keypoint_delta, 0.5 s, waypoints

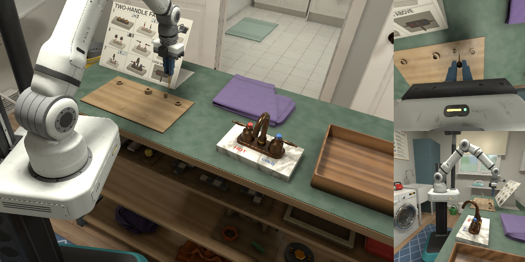R -75 616 1162, 1 100 1, 85 -1 -53, 12. Base. Camera 753, 3 61 79, 100 -6 0

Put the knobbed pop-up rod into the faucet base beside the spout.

R650455381511500491491500504 B500500500
